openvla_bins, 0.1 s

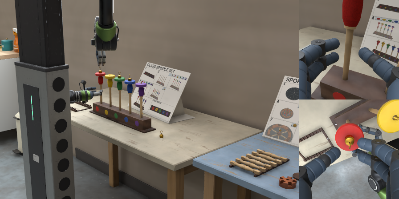R -281 -211 2435, 1 97 23, 36 21 -91, 25, tips 0 -22 145, 12 20 146, -12 20 147. L -299 -49 2444, 49 -22 84, 87 13 -47, 27, tips 0 23 146, 12 -22 146, -12 -22 147. Base. Camera 740, 0 -96 -26

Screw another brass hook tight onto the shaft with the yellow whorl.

132 125 118 128 123 127 56 128 126 128 128 131 128 128 131 128 128 128 128 128 128 128 55 128 128 128 128 128 128 128 128 128 128 128 128
